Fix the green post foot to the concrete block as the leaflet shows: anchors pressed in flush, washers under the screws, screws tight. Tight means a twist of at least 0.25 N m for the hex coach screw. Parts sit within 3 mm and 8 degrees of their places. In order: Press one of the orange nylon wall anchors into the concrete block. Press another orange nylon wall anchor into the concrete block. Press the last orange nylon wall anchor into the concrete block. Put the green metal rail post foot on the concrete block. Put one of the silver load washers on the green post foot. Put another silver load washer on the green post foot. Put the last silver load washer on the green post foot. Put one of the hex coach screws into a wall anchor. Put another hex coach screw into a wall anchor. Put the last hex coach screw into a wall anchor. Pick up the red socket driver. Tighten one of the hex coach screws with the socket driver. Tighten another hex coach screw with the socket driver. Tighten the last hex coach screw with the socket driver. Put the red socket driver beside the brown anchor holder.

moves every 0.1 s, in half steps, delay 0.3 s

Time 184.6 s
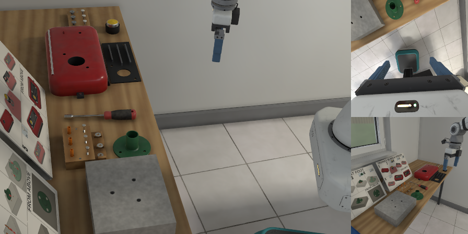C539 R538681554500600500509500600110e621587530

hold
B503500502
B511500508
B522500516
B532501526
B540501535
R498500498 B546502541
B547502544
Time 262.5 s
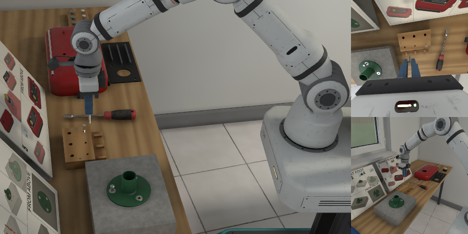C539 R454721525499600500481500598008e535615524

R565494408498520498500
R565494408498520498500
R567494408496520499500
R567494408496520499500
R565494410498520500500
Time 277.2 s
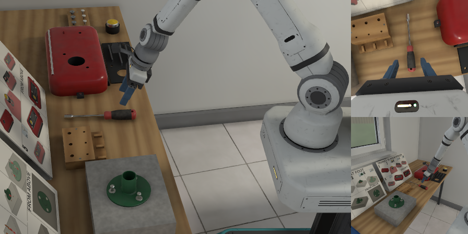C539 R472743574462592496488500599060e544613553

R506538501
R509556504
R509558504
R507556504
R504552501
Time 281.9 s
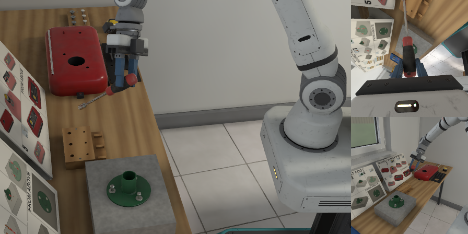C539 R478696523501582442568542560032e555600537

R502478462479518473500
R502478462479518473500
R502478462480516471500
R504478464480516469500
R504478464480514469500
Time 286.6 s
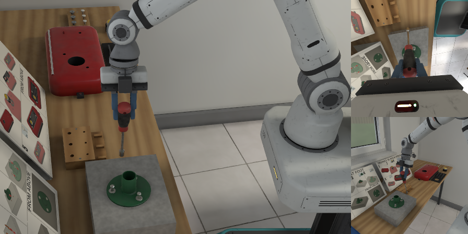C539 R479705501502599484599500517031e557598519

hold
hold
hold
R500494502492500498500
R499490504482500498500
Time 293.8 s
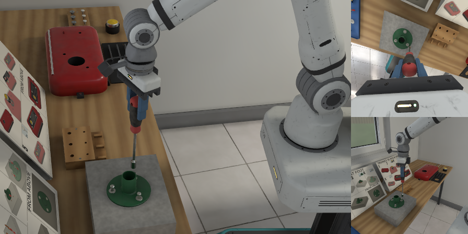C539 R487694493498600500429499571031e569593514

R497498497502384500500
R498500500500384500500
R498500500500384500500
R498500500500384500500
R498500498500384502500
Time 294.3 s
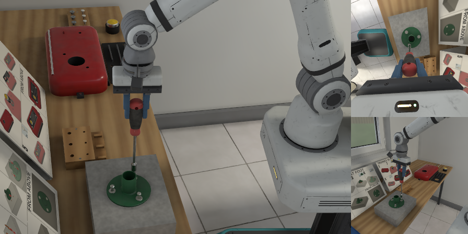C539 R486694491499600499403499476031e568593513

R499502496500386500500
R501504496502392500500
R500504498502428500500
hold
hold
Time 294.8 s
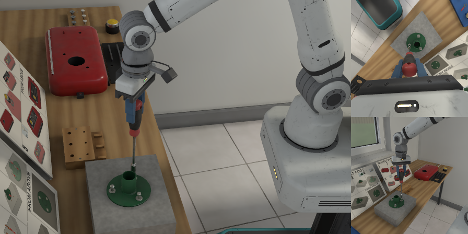C539 R486695491500600499459499409031e567594513

hold
hold
R500500500498500500500
R500504500498498500500
R500508500
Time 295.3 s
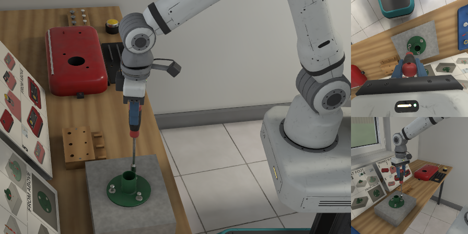C539 R486695490500600500499500400031e566594512

R500512498500504500500
R500508500500528500500
R500506502500556500500
R502506502500572500500
R502506502500576498500
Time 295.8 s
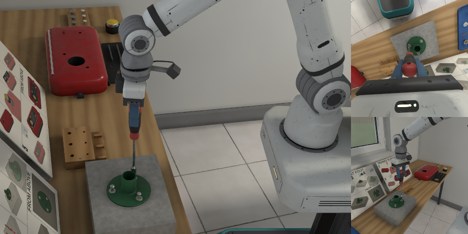C539 R486697490500600500497500400031e566594512

R502506500500576498500
R502508500498576500500
R502508500498576500500
R502508500498576500500
R502508500498574500500
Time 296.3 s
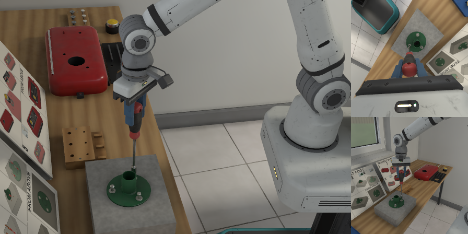C539 R486697491500600500440500420031e566594512

R502508500500568500500
R500510500500534500500
R500512500500498500500
R500512500500484500500
hold
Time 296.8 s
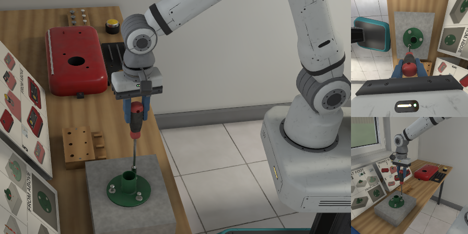C539 R487697491499600499405499468031e566594513

hold
R500506500
R500502500500504500500
R502502500500528500500
R502504500500554500500
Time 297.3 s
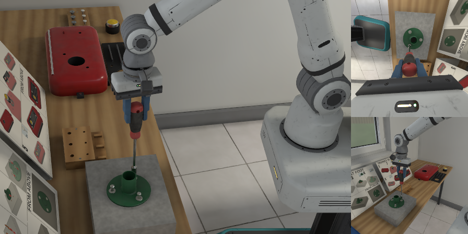C539 R486697491500600499408499462031e566594513

R504506499500570500500
R502506498500574500500
R502506498498576500500
R502508500498576500500
R502508500498576500500
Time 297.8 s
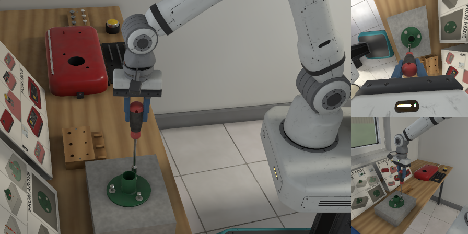C539 R487697491499600499400499498031e567594513

R502506498500574500500
R500506498500574498500
R500508498500568498500
R500508500500534500500
R502508500500496500500
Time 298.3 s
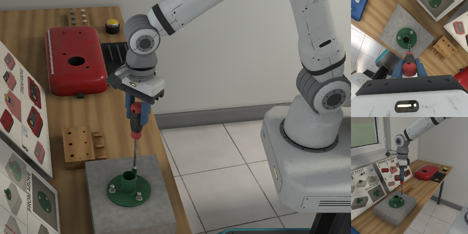C539 R487697491498600499419499559031e568593513

R500502500500484500500
hold
hold
R500500498500546500500
R503500497500592500500
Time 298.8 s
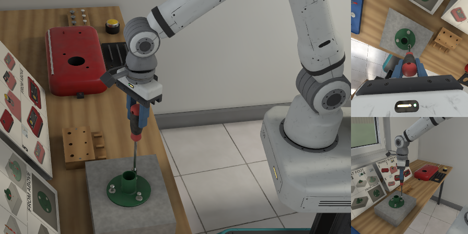C539 R487699491498600499429500571031e567594513

R501500496500618500500
R500500498498624500500
R500500498498628502500
R500500498498628502500
R499500496500628500500
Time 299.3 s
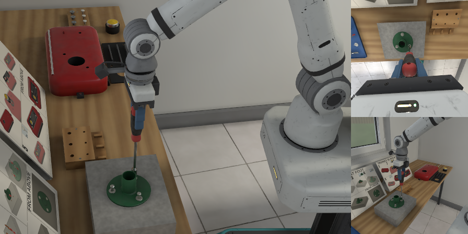C539 R487699490498600500480499598031e567594512

R499500496500628500500
R498500498500626502500
R498500498500626502500
R496500499500628500500
R496500499500628500500
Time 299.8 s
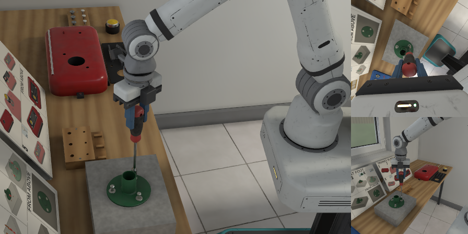C539 R487699490499600501576500565031e566594512

R498500500500628500500
R498500500500626502500
R498500502500626500500
R498500502500620500500
R498498500500580500500
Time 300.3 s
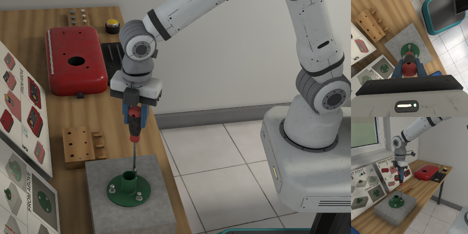C539 R486699490500600502594500465031e565595511

R498498500500536500500
hold
hold
R500498500500490500500
R500496498500478500500
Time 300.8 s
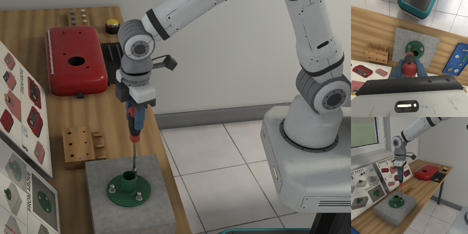C539 R486699490501600501553500415031e565595511

R500486498500478500500
R500478500500480500500
R502480500500448502500
R504492499500406500500
R504498499500380500500
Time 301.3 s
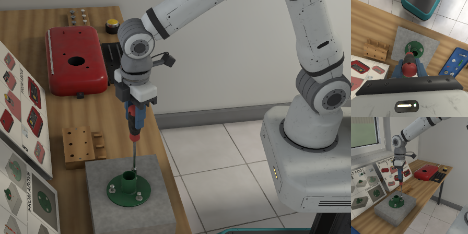C539 R486697490501600501563501422031e565595511

R502500498500376500500
R504498501500376500500
R504498501500374500500
R504500501500374500500
R504500501500374500500
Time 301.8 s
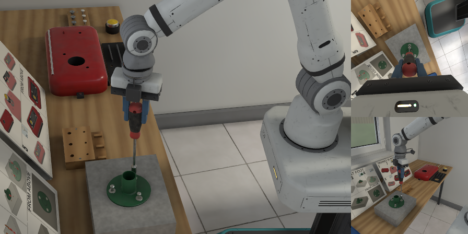C539 R487696490499600501599501486031e567594512

R503500503502374500500
R502498502502374500500
R501498504500374500500
R501498504500374500500
R501498504500374500500
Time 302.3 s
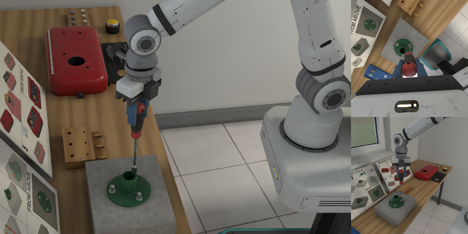C539 R488696490498600501548500588031e568593512

R500498502500374500500
R497500503500374500500
R497500503502374502500
R498500502502374502500
R498498500502374500500
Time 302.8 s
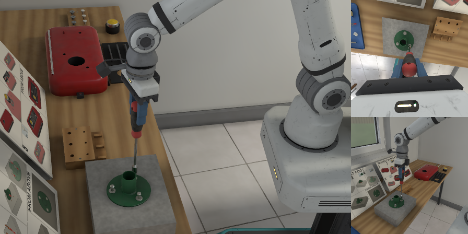C539 R487696491498600499444500583031e568593513

R496498501500374500500
R496500501500374500500
R498500500500374500500
R498500498500374500500
R498500498500374500500
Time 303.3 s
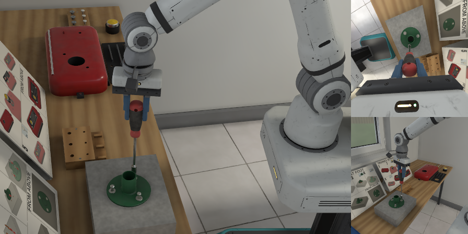C539 R487696491499600499400499499031e567593513

R498504498500382502500
R498512498500424502500
R500518498
R500514500500504500500
R500506500500526500500
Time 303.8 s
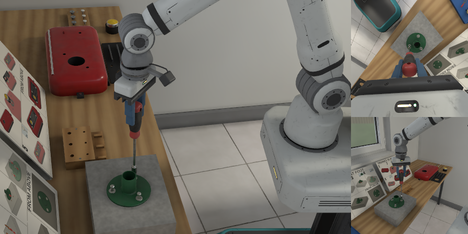C539 R486696491501600499454500411031e566594512

R502500502498566500500
R502498502498602502500
R502500502498624500500
R502500502498632500500
R502500500498634500500
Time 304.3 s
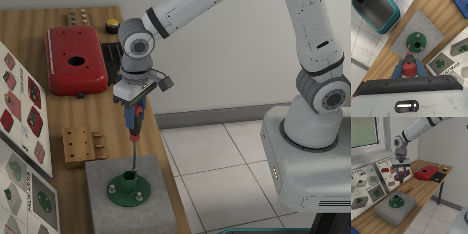C539 R486699491501600499448500414031e565595512

R504500501498632500500
R504500501498632500500
R504500501498632502500
R502500498498632502500
R502500498498632500500
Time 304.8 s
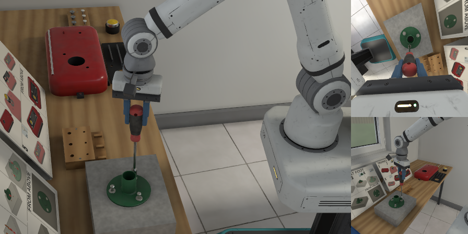C539 R487699491499600499401499515031e566594513

R503500497498632500500
R503500497498634502500
R501500496498634502500
R501500496498632500500
R499500496498632500500
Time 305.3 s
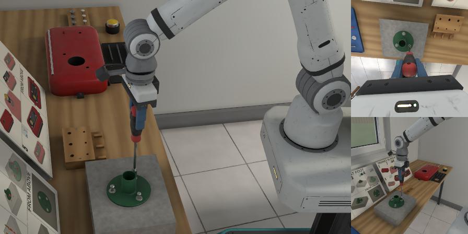C539 R487699491498600500459500591031e567594512

R499500496498632502500
R498500498498632502500
R498500498498632500500
R497500497498632500500
R497500497500632500500
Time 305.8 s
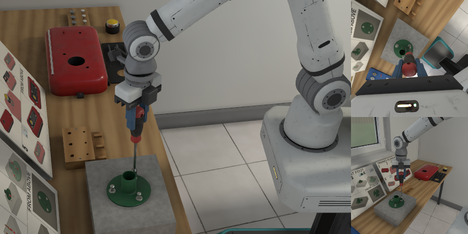C539 R487699490498600501571500570031e566594512

R496500499500634500500
R496500499498634500500
R498500502498632500500
R498500502500624500500
R498498500500584500500
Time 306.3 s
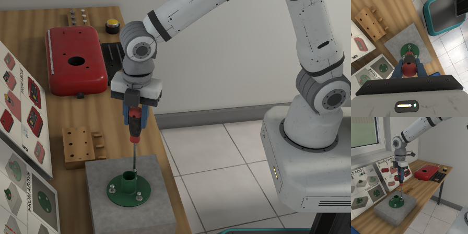C539 R486700490500600501595501468031e565595511

hold
hold
hold
R500498500500490500500
R500496498500478500500
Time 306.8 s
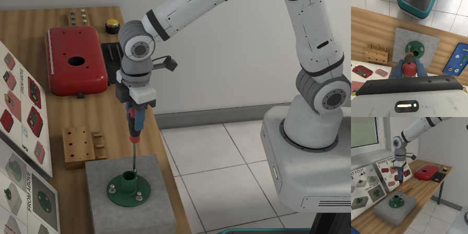C539 R486700490501600501553501415031e564595511

R500486498500478500500
R500478500500480500500
R502480500498448500500
R502490498500406500500
R502498498500380500500
R502500498500376500500
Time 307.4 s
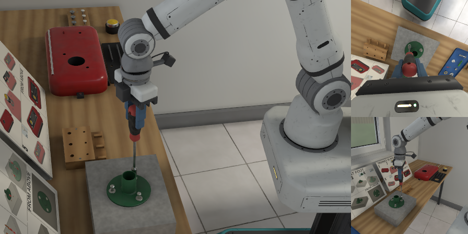C539 R486697490501600501564501423031e565594512

R504500501500374500500
R504498501500374502500
R504498501500374502500
R504498501502374500500
R503500503502374500500
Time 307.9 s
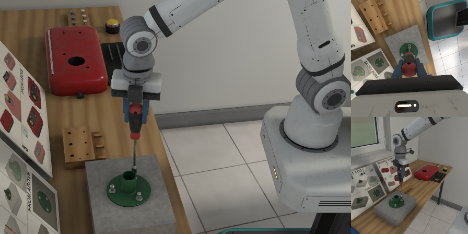C539 R487696490499600502600500508031e567594512

R502500502502374500500
R501500504500376500500
R501498504500374500500
R501498504500374500500
R499498504502374500500
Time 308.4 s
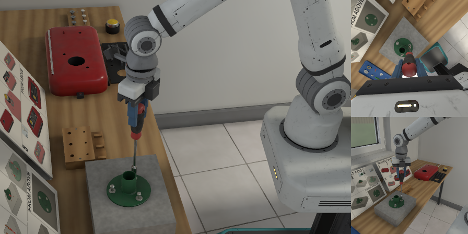C539 R488696490497600501538500592031e568593512

R497500503502374500500
R498500502502374500500
R498498502500374500500
R498498502500374500500
R498498502500374500500
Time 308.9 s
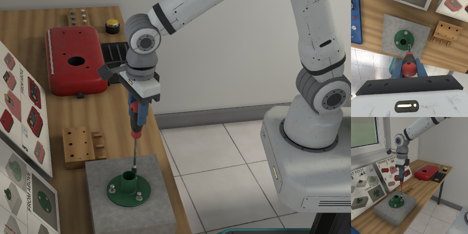C539 R487696491498600499435499576031e568593513

R498500500500374500500
R498500498500374502500
R497500497500374502500
R497500497500374502500
R498504498502382500500
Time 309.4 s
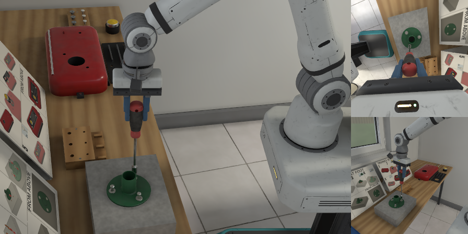C539 R487696491500600498403500477031e567594513

R498512498502424500500
R500518500500470500500
R500514502498506500500
R500506502498526500500
R502500500500564500500
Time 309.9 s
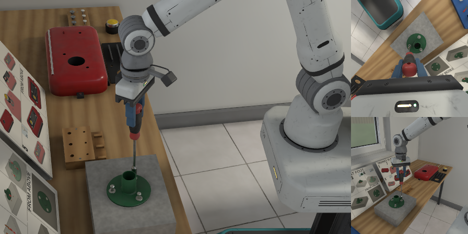C539 R486698490501600500464500407031e565594512

R504498501500602502500
R503500503500624502500
R502500502498632500500
R502500502498632500500
R502500500498632500500
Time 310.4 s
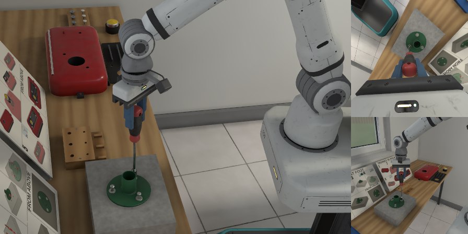C539 R486700491500600499433500426031e565595512

R504500501500632500500
R504500501500632500500
R504500501498634500500
R502500498498634500500
R502500498498632500500
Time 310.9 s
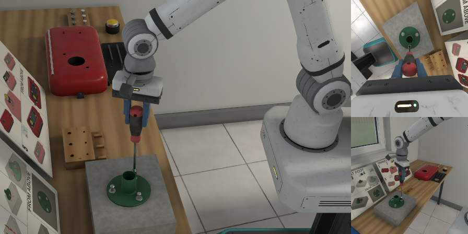C539 R487700491499600499403499526031e566594512

R503500497498632498500
R503500497498632498500
R503500497498632498500
R501500496498632498500
R501500496496634499500
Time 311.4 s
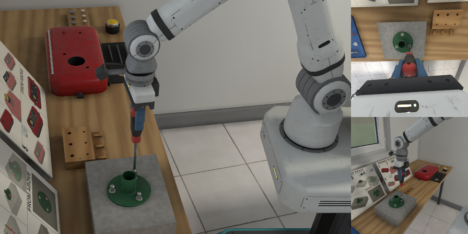C539 R487700490498600500469500595031e566594512

R501500496496634499500
R499500496496632499500
R499500496496632499500
R499500496496632499500
R497500497496632501500
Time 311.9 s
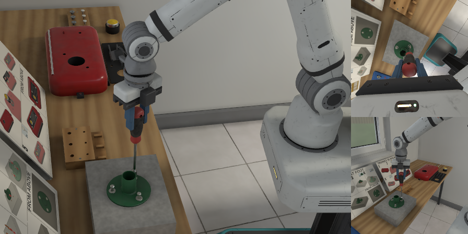C539 R487700490499600501579500562031e566594512

R497500497496632501500
R496500499496634501500
R496500499498626502500
R496498499498584502500
R497498497498538502500
